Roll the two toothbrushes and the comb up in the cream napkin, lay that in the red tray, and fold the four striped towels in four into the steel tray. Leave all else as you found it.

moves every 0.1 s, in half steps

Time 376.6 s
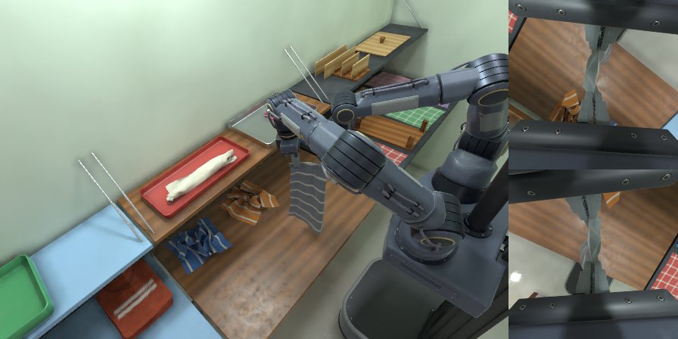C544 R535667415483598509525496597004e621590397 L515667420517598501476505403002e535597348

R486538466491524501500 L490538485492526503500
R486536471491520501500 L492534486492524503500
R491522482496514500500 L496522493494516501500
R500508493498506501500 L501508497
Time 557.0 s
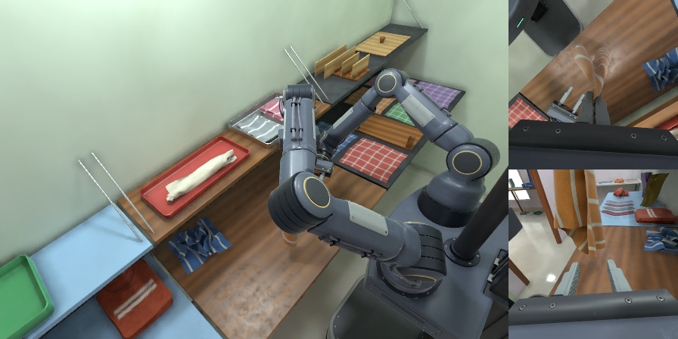C544 R528710431455534418412500548044e602628472 L515655407500600500400500497002e507605330

hold
hold
hold
hold
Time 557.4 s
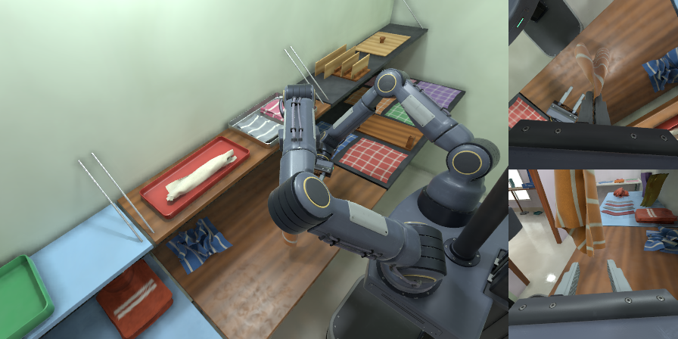C544 R528710431455534418412500548044e602628472 L515655407500600500400500497002e507605330

hold
hold
hold
hold
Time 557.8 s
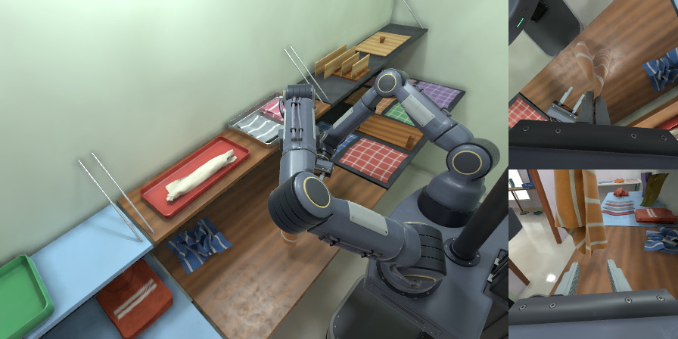C544 R528710431455534418412500548044e602628472 L515655407500600500400500497002e507605330

hold
hold
hold
hold
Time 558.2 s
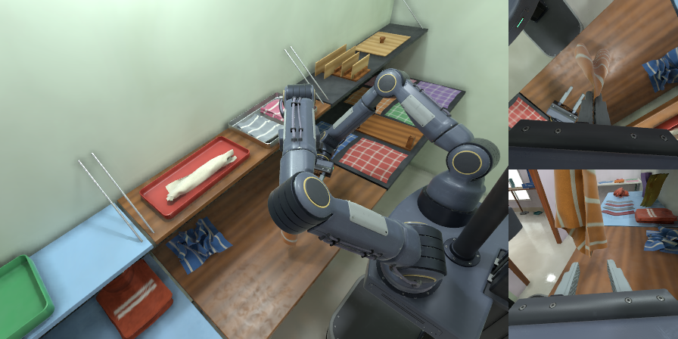C544 R528710431455534418412500548044e602628472 L515655407500600500400500497002e507605330

hold
hold
hold
hold
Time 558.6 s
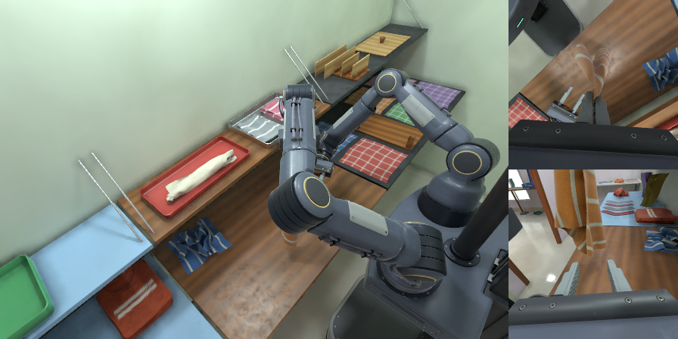C544 R528710431455534418412500548044e602628472 L515655407500600500400500497002e507605330

hold
hold
hold
R493502481500496500497
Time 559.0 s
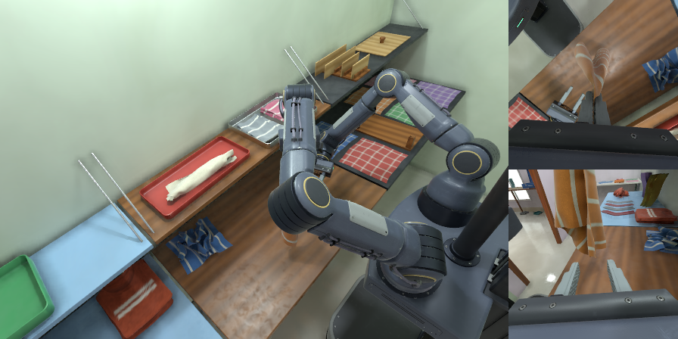C544 R528710431455534418412500548044e602628472 L515655407500600500400500497002e507605330

R484506463498490501500
R478508450498488501500
R479508452498488501497
R482508452498492501500
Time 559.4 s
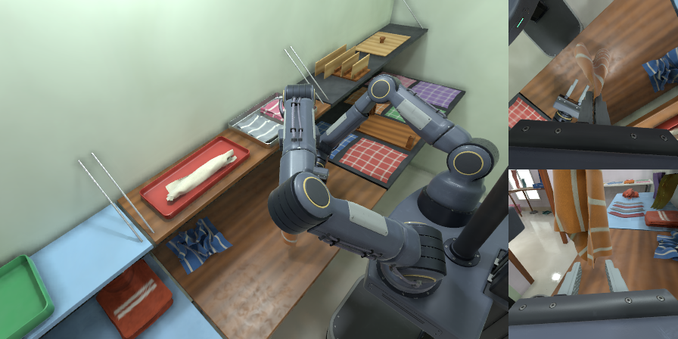C544 R523712421462533414409500541038e596632469 L515655407500600500400500497002e507605330

R482510452498496501500
R483510454498498501500
R485510457498498501500
R489506471498498501500e481512488
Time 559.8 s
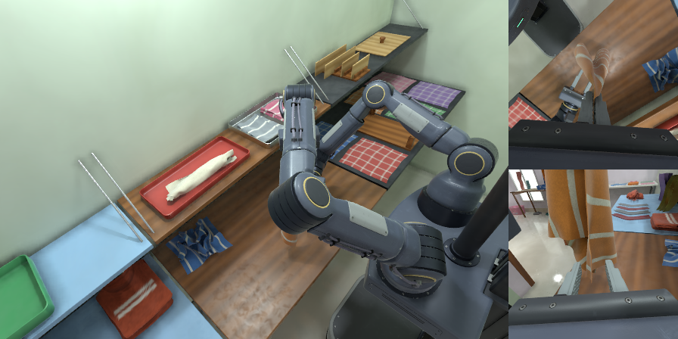C544 R520715412463531412408500539038e591635467 L515655407500600500400500497002e507605330

R497502488498500501497e487506491
Re498498497
hold
R501498502
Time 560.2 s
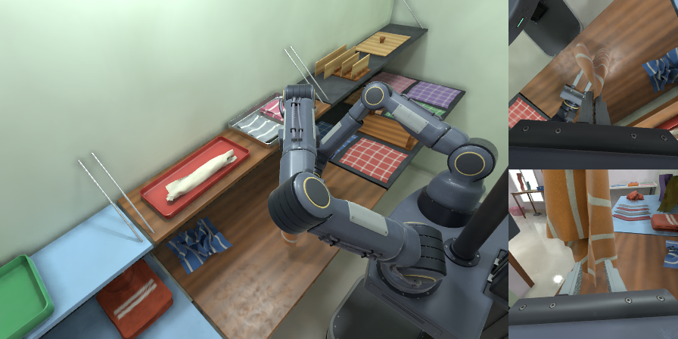C544 R519715412463530412408500539035e590635466 L515655407500600500400500497002e507605330

hold
hold
hold
R502498499500500500493
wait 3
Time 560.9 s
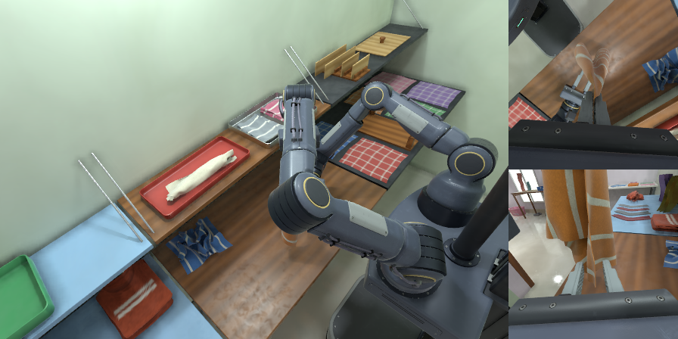C544 R519715412463530412408500539030e590636466 L515655407500600500400500497002e507605330

R503500501501500502493
hold
R502498499500500500493
hold
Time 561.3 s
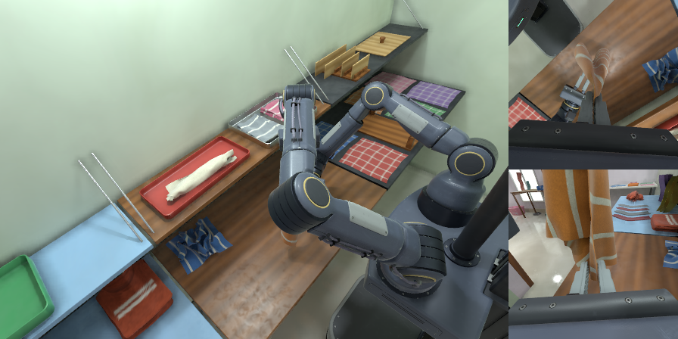C544 R519715412463531412408500539014e590636466 L515655407500600500400500497002e507605330

R502498499500500500495
hold
R503498501500500500497
hold
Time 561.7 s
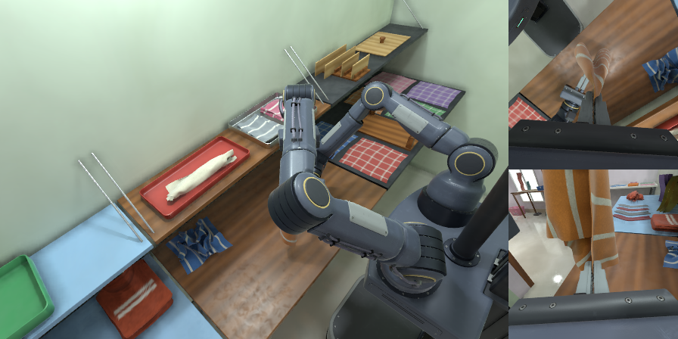C544 R519715412463531412408500539002e590636466 L515655407500600500400500497002e507605330

R502498499500500500497
hold
hold
hold
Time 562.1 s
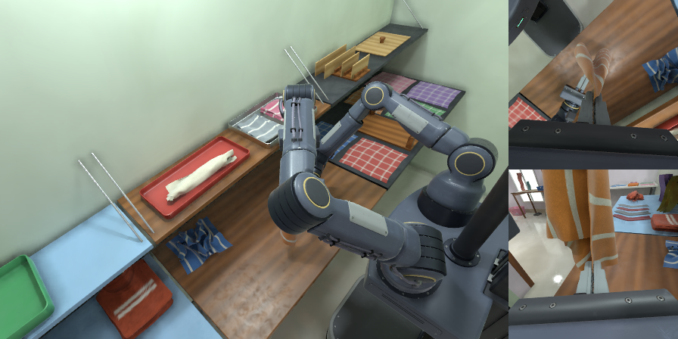C544 R519715412463531412408500539002e590635466 L515655407500600500400500497002e507605330

hold
hold
hold
R521490522510502496500 L501508497
R539482547518506491500 L499516494500498500500
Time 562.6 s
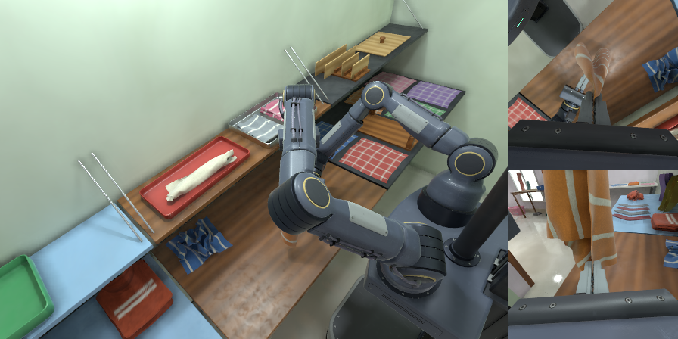C544 R520714413463533413408500539002e591634466 L515656407500600500400500497002e507605329

R546476558522508491500 L496522490500496500500
R544476555522506491500 L495522492
R539476551521506489500 L495522492500496500500
R535476549521506489500 L496524493
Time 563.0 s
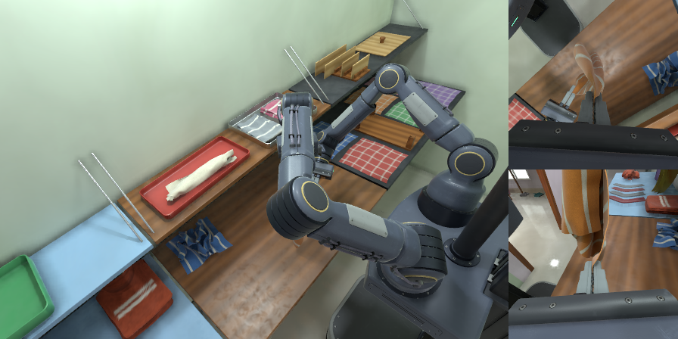C544 R529709425461549422410500544002e600619465 L514661406501600500400501495002e506606328

R533476545521506489500 L497522492501496502500
R532474544522506491500e523440469 L497522492
R529474539523506488500 L496522493500498500500
R525474536524508485500 L495524496500498500500
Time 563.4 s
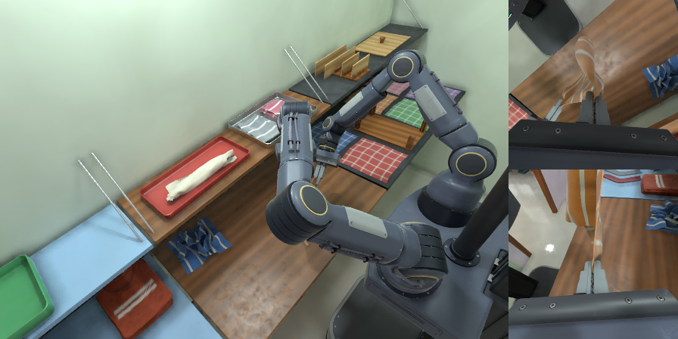C544 R535704434462563432413500549002e605607459 L512666404500600500400500493002e506608326

R523474537525508484500 L493524497
R523472537525506484500 L492524498
R523472533525506484500 L491524501500498500500
R523472533524506482500 L489524502
